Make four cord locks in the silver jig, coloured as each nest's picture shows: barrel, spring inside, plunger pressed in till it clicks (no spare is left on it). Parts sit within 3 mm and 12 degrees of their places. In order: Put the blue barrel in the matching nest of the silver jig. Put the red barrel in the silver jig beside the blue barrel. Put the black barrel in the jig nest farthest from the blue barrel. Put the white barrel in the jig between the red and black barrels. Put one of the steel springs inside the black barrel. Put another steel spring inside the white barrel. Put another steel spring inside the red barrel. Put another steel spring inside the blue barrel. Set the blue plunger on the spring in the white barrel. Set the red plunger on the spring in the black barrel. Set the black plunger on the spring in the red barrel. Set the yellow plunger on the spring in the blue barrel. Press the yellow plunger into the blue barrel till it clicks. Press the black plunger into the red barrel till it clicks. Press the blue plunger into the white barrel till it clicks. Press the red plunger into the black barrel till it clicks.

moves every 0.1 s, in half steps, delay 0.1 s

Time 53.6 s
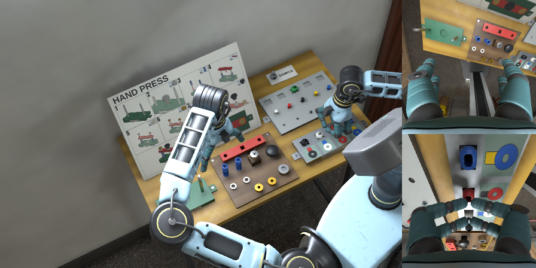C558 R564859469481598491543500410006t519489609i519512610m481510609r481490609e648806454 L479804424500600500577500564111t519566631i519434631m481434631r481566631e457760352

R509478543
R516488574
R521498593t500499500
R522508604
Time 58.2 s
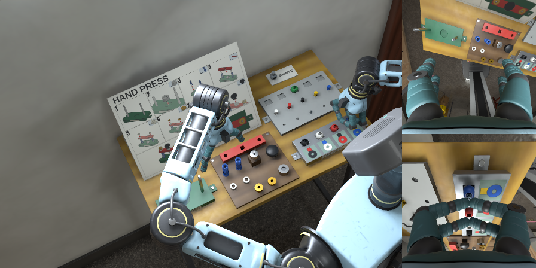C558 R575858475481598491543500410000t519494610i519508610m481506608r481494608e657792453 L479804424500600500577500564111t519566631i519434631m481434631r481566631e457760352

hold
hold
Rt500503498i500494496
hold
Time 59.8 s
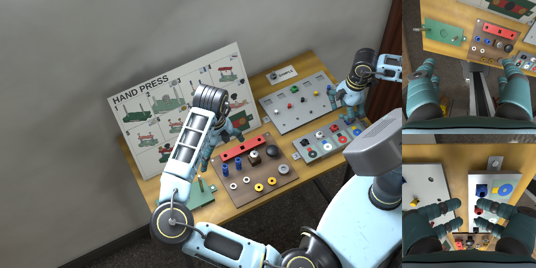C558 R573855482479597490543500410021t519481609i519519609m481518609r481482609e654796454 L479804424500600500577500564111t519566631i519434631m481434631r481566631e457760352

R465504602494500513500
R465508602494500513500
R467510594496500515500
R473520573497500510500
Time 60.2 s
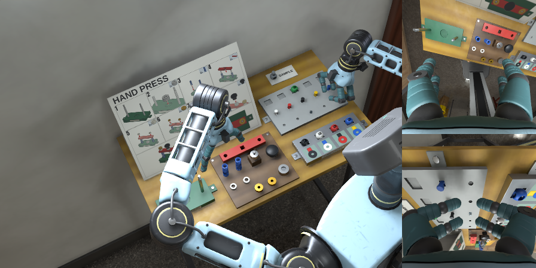C558 R567856500471594485543499410021t519481609i519519609m481518609r481482609e643806458 L479804424500600500577500564111t519566631i519434631m481434631r481566631e457760352

R480528551499500507500
R491530528
R497526513503502502500
R499516502
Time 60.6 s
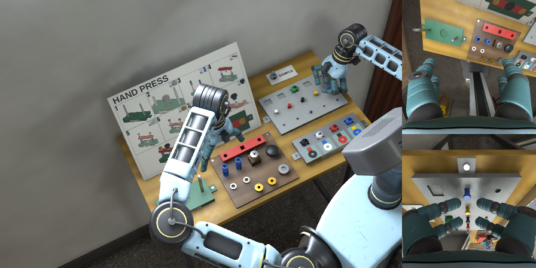C558 R563861509467593483544499410021t519481609i519519609m481518609r481482609e633809461 L479804424500600500577500564111t519566631i519434631m481434631r481566631e457760351

hold
R500502497
hold
hold
hold
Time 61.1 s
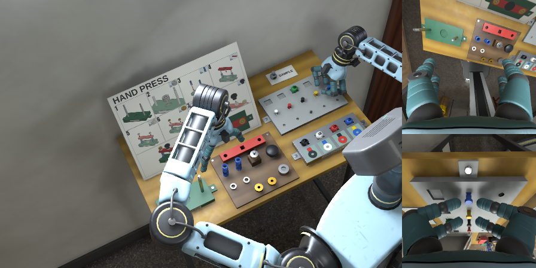C558 R563863509466593484543500410021t519481609i519519609m481518609r481482609e633810460 L479804424500600500577500564111t519566631i519434631m481434631r481566631e457760351

R501500498t500505499i500495500m500495500r500505500
hold
Rt500505499i500495500
R500500497t500505500i500495500m500496500r500504500
Rt500501500i500498499m500498499r500502499
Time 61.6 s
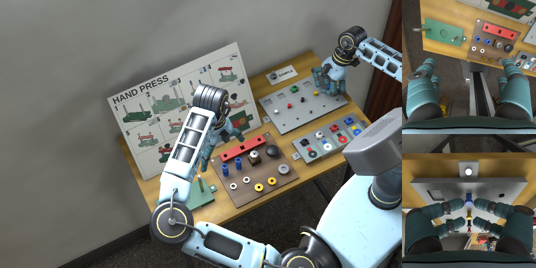C558 R563863509466593484543500410012t519486609i519514609m481514609r481486609e633810460 L479804424500600500577500564111t519566631i519434631m481434631r481566631e457760351

R500498497t500502500i500497500m500498500r500502500
R500496497i500498499m500498499r500502499
R500492497t500501499
R501488498t500502499i500498499m500498499r500502499
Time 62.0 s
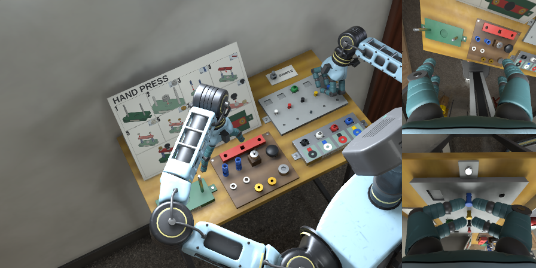C558 R563863509466593484543500410008t519488609i519512609m481512608r481488608e633810460 L479804424500600500577500564111t519566631i519434631m481434631r481566631e457760351

R501482496
R499472489
R494464475i500498499
R487464452r500501500e519500492
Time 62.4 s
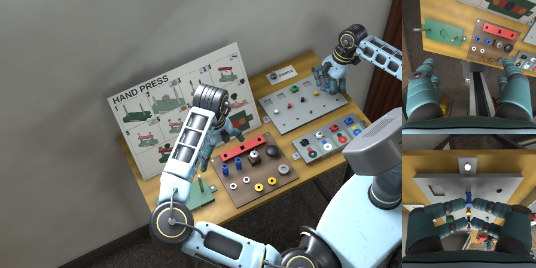C558 R563860509466593484543500410007t519488608i519512609m481510608r481490608e634809461 L479804424500600500577500564111t519566631i519434631m481434631r481566631e457760351

R482470430
R475480406
R469486391
R466492379
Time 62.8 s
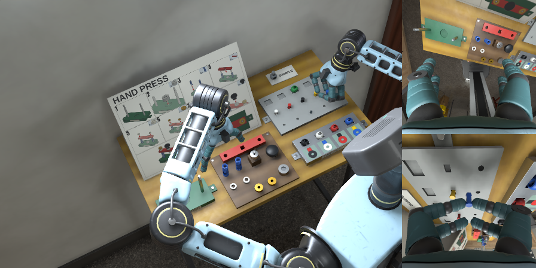C558 R560855496466593485543501410007t519488608i519512609m481510608r481491608e639809459 L479804424500600500577500564111t519566631i519434631m481434631r481566631e457760352

R465492376
R468494383
R472494394
R475496412
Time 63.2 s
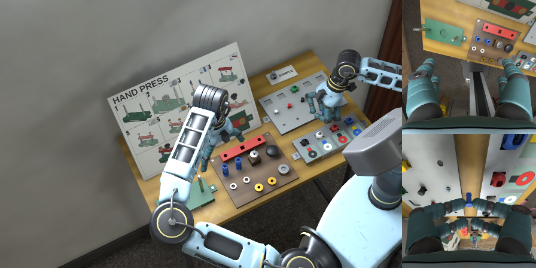C558 R554854476466593485543501410007t519488608i519512609m481510608r481491608e643809456 L479804424500600500577500564111t519566631i519434631m481434631r481566631e457760352

R481496427
R485496445
R490496461
hold
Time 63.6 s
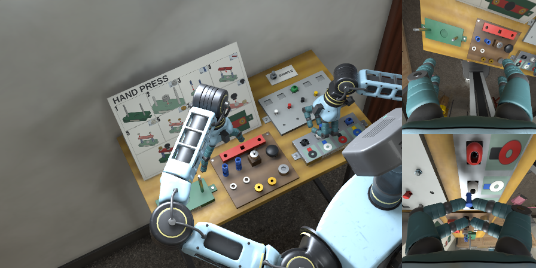C558 R551853464466593485543501410007t519488608i519512609m481510608r481491608e643810455 L479804424500600500577500564111t519566631i519434631m481434631r481566631e457760352

R497500490
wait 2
R501498498
hold
R501502498
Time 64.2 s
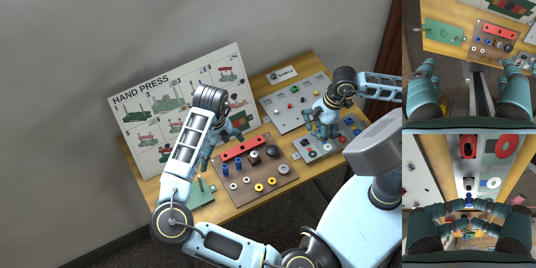C558 R550853463466593484543500410007t519488608i519512609m481510608r481491608e643811455 L479804424500600500577500564111t519566631i519434631m481434631r481566631e457760352

R501508498
R501514498
R501518498
R501518498
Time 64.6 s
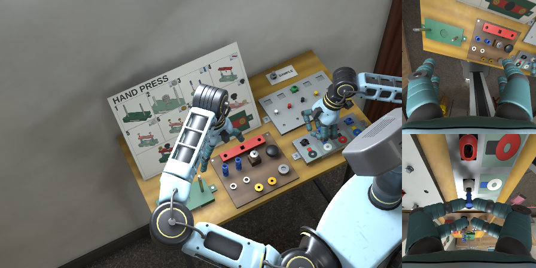C558 R550855463466593484543500410007t519488608i519512609m481510608r481491608e643811454 L479804424500600500577500564111t519566631i519434631m481434631r481566631e457760352

R501514498
R501510498500500500500
R501508498
R501506498
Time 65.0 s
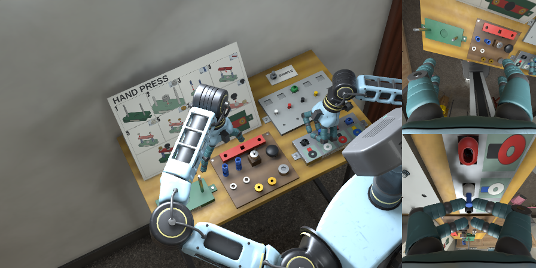C558 R550858463466593484543500410007t519488608i519512609m481510608r481491608e643812454 L479804424500600500577500564111t519566631i519434631m481434631r481566631e457760352

hold
hold
hold
R501500498
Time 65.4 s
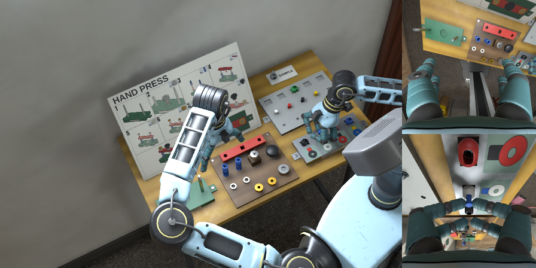C558 R550858463466593484543500410007t519488608i519512609m481510608r481491608e643812454 L479804424500600500577500564111t519566631i519434631m481434631r481566631e457760352

Rt500501500i500499500
Rt500499500i500501500m500501500r500499500
Rt500496500i500504500m500504500r500496500
R501492498t500494500i500506500m500506500r500494500
R500482500t500493500i500506500m500507501r500492501
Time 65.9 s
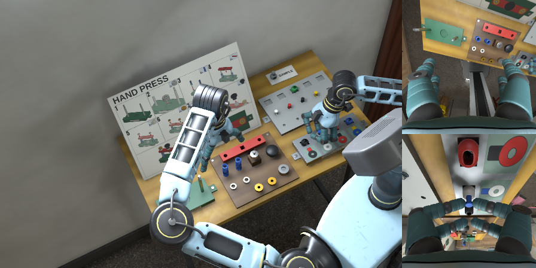C558 R550858463466593484543500410008t519488609i519513609m481510608r481490608e643812454 L479804424500600500577500564111t519566631i519434631m481434631r481566631e457760352

R491472511t500496500i500504500
R479468527
R463478550m500502501
R450492570
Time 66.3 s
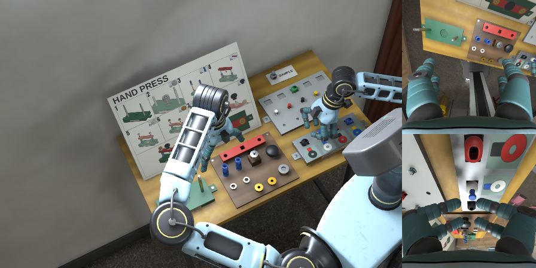C558 R550855464466593484543500410021t519481609i519518609m481517608r481483608e641812455 L479804424500600500577500564111t519566631i519434631m481434631r481566631e457760352

R440504585
R435510592
R435514589
R440516583
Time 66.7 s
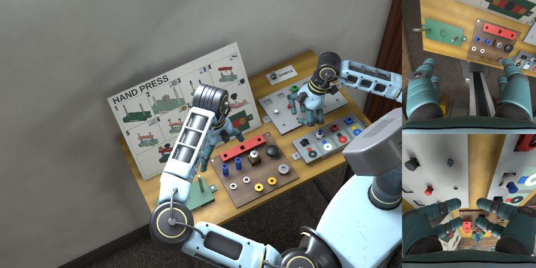C558 R541854477467593483543499410021t519481609i519519609m481518609r481482609e628815459 L479804424500600500577500564111t519566631i519434631m481434631r481566631e457760352

R454524565
R467532548
R482534526
R493528512
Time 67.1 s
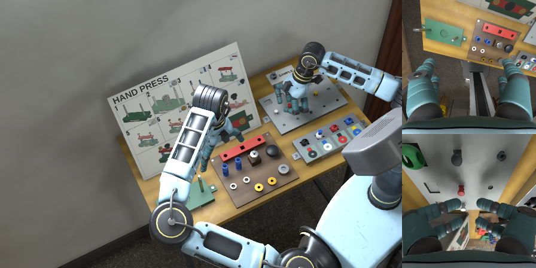C558 R531858490467593483543499410021t519481609i519519609m481518609r481482609e615815461 L479804424500600500577500564111t519566631i519434631m481434631r481566631e457760351

R499518502
hold
hold
hold
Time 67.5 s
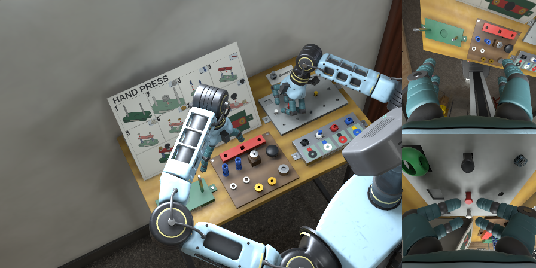C558 R529862493466593484543500410021t519481609i519519609m481518609r481482609e613816461 L479804424500600500577500564111t519566631i519434631m481434631r481566631e457760351

hold
R501500498t500505500i500495500m500495500r500504500
R501502498
Ri500495500m500495500r500504500
Rt500504500i500495500m500496500r500505500
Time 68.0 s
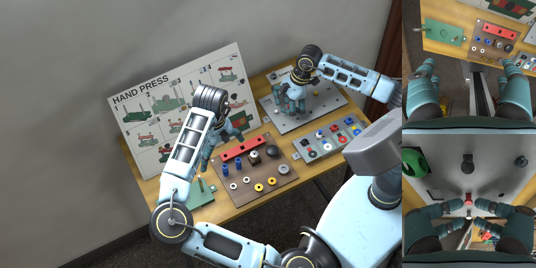C558 R530863493466593484543500410014t519485609i519515609m481515609r481485609e613816461 L479804424500600500577500564111t519566631i519434631m481434631r481566631e457760351

Rt500501500i500498499m500498499r500502500
Rt500503500i500498500m500498500r500503500
R501496498t500501499i500498499m500498499r500501499
R501492498
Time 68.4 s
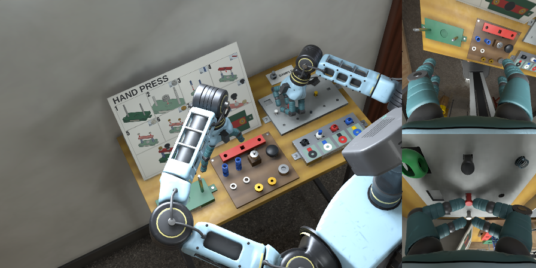C558 R530863493466593484543500410009t519488609i519513609m481512609r481488609e613816461 L479804424500600500577500564111t519566631i519434631m481434631r481566631e457760351

R501488498t500501499i500497498m500498499r500502499
R500482497
R503472490r500501500
R506464477i500498499e508502499
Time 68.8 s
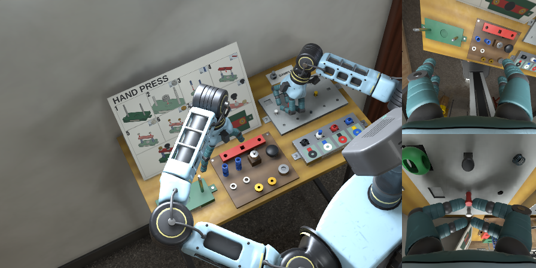C558 R529861493466593484543500410008t519488608i519512608m481510608r481490608e613815461 L479804424500600500577500564111t519566631i519434631m481434631r481566631e457760351

R512464453
R517470430
R523478406
R525486390
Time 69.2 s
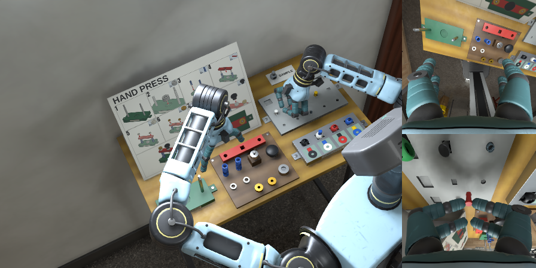C558 R531855485466593485543501410008t519488608i519512608m481510608r481490608e617816461 L479804424500600500577500564111t519566631i519434631m481434631r481566631e457760351

R527492389
R525494395
R522494411
R518496425
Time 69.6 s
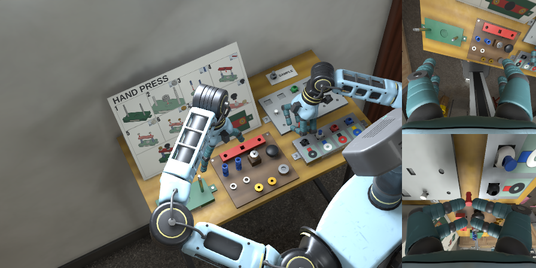C558 R536854467466593485543501410008t519488608i519512608m481510608r481490608e627818457 L479804424500600500577500564111t519566631i519434631m481434631r481566631e457760352

R515496446
R510498462
R505498478
hold
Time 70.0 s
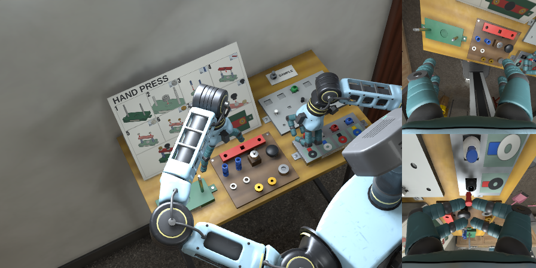C558 R538853458466593485543501410008t519488608i519512608m481510608r481490608e631818456 L479804424500600500577500564111t519566631i519434631m481434631r481566631e457760352

hold
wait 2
R501504498
R503510500
R503516500
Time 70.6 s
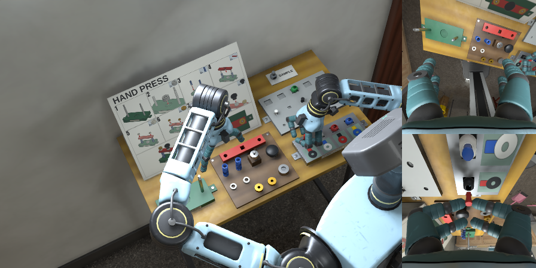C558 R538853457466593484543500410008t519488608i519512608m481510608r481490608e631818456 L479804424500600500577500564111t519566631i519434631m481434631r481566631e457760352

R501518498
R500516497
R500512497
R501508498
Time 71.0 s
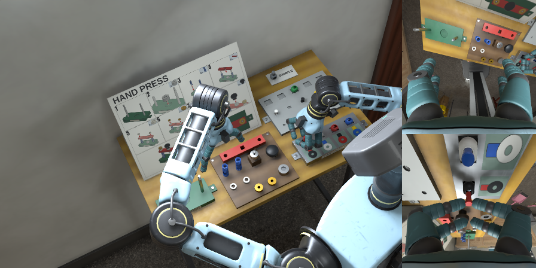C558 R538856457466593484543500410008t519488608i519512608m481510608r481490608e631819455 L479804424500600500577500564111t519566631i519434631m481434631r481566631e457760352

R501506498
R501504498
hold
hold
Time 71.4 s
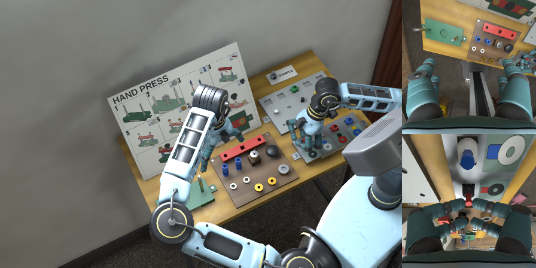C558 R538858457466593484543500410008t519488608i519512608m481510608r481490608e631819455 L479804424500600500577500564111t519566631i519434631m481434631r481566631e457760352

hold
R501500498i500499500
Rt500499500i500499500
Rt500498500i500502500m500502500r500498500
Rt500495500i500504500m500505500r500495500
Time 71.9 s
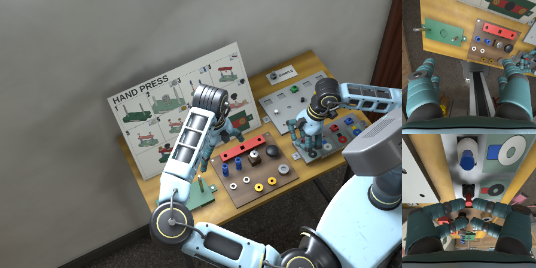C558 R538858457466593484543500410008t519488608i519512609m481510608r481490608e632819455 L479804424500600500577500564111t519566631i519434631m481434631r481566631e457760352

R501490498t500494500i500507500m500508501r500493501
R500480503t500496500r500494501
R501470518
R503470541t500500501i500501500r500497501
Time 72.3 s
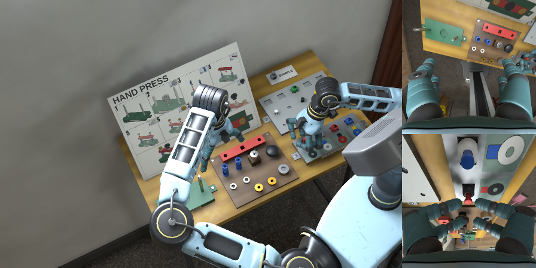C558 R538857457466593484543500410019t519482608i519517609m481516608r481484608e631819455 L479804424500600500577500564111t519566631i519434631m481434631r481566631e457760352

R506482571
R507494597
R508504616m500501500
R509510621
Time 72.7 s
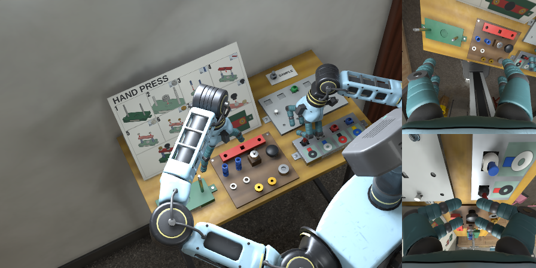C558 R539853468466593484543500410020t519482609i519518609m481518609r481482609e630816457 L479804424500600500577500564111t519566631i519434631m481434631r481566631e457760352

R510514620
R509518614
R508524593
R507532569
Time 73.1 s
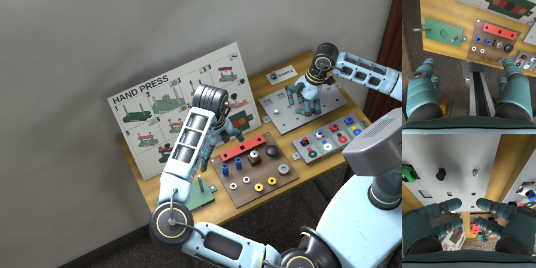C558 R540855487466593483543499410020t519482609i519518609m481519609r481482609e625814461 L479804424500600500577500564111t519566631i519434631m481434631r481566631e457760351

R503534538
R502530517
R500518503
R501508498
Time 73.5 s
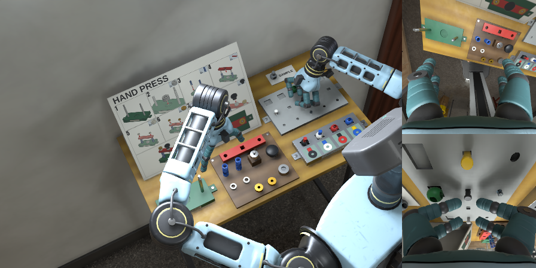C558 R541861498466593483543499410020t519482609i519518609m481519609r481482609e621814461 L479804424500600500577500564111t519566631i519434631m481434631r481566631e457760351

hold
hold
hold
R500500497t500505500i500495500m500495500r500505500
R500502497
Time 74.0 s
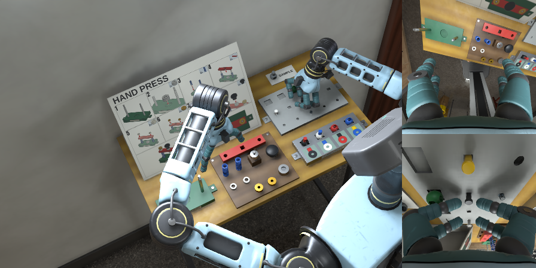C558 R541863498466593484543500410020t519482609i519518609m481519609r481482609e621814461 L479804424500600500577500564111t519566631i519434631m481434631r481566631e457760351

Rt500505500i500495500r500505500
Rt500504500i500496500m500495500r500505500
Rt500502499i500498499m500498499r500502499
Rt500502500i500498500m500497500r500502500
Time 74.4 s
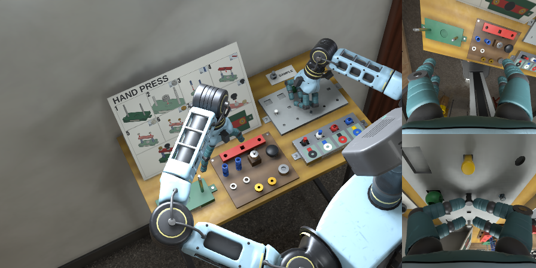C558 R541863498466593484543500410010t519487609i519513609m481514609r481487609e621814461 L479804424500600500577500564111t519566631i519434631m481434631r481566631e457760351

R501496498t500501499i500498499m500499499r500502499
R501492498
R501488498t500502498i500497498m500499499
R501482496t500502499r500501499
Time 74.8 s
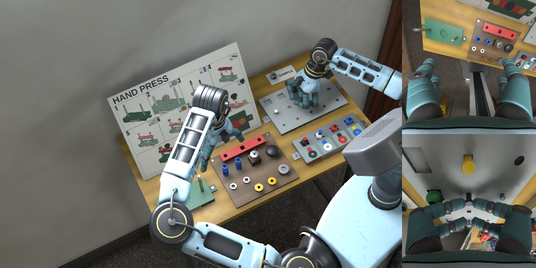C558 R541863498466593484543500410008t519488609i519513609m481511608r481489609e621814461 L479804424500600500577500564111t519566631i519434631m481434631r481566631e457760351

R505472491
R512464481
R528464461e537498491
R541470441
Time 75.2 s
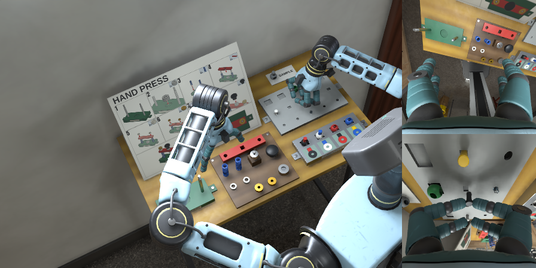C558 R541859497466593484543500410007t519489609i519512609m481511608r481490608e623813462 L479804424500600500577500564111t519566631i519434631m481434631r481566631e457760351

R556478422
R566486410
R567492408
R564494413
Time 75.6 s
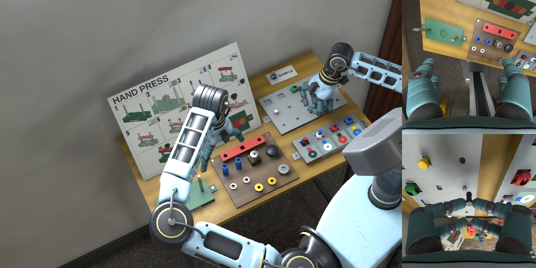C558 R552854484466593485543501410007t519489609i519512609m481511608r481490608e636812458 L479804424500600500577500564111t519566631i519434631m481434631r481566631e457760351

R554494425
R542496437
R532496454
R522498466
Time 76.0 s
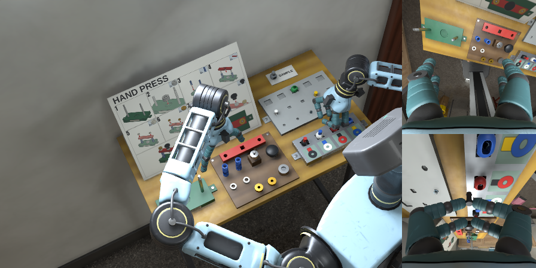C558 R560853473466593485543501410007t519489609i519512609m481511608r481490608e650804454 L479804424500600500577500564111t519566631i519434631m481434631r481566631e457760352

R512498481
hold
hold
hold
R502504497
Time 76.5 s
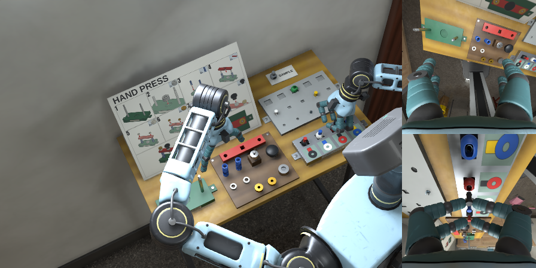C558 R562853469466593484543500410007t519489609i519512609m481511608r481490608e653800453 L479804424500600500577500564111t519566631i519434631m481434631r481566631e457760352

R502510497
R502516497
R501516498
R501514498
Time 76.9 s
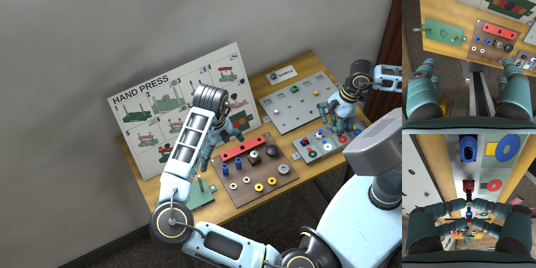C558 R563855469466593484543500410007t519489609i519512609m481511608r481490608e654801453 L479804424500600500577500564111t519566631i519434631m481434631r481566631e457760352

R500510500
R500508497
R500506497
R500504497
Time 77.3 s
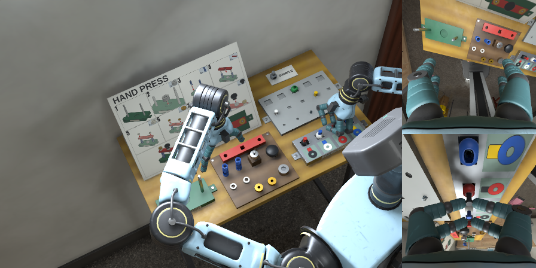C558 R563857469466593484543500410007t519489609i519512609m481511608r481490608e653802452 L479804424500600500577500564111t519566631i519434631m481434631r481566631e457760352

hold
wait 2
Rt500501500i500499500
R501500498t500500501i500500501
Rt500498500i500502500m500502500r500498500
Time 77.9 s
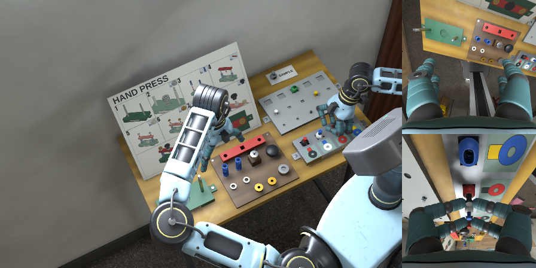C558 R562858469466593484543500410007t519489609i519512609m481511608r481490608e653802452 L479804424500600500577500564111t519566631i519434631m481434631r481566631e457760352

Rt500496499i500504499m500505500r500495500
R500492497t500493499i500507499m500506500r500493500
R500482500i500505500m500506501r500494501
R494472513r500495501
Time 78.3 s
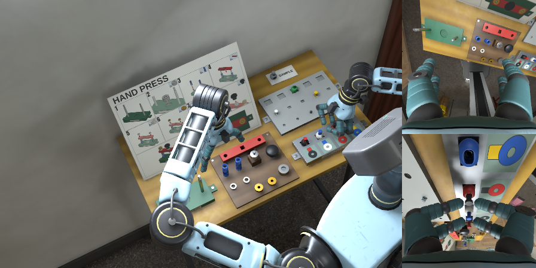C558 R562857469466593484543500410017t519484609i519517609m481515608r481485608e653802452 L479804424500600500577500564111t519566631i519434631m481434631r481566631e457760352

R490470533t500499500
R483480560
R476492583
R470504599
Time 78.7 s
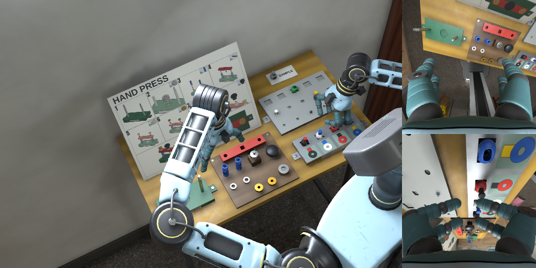C558 R561854474466593484543500410021t519481609i519519609m481518608r481482609e650803454 L479804424500600500577500564111t519566631i519434631m481434631r481566631e457760352

R467510606
R468516605
R470520596
R476526575
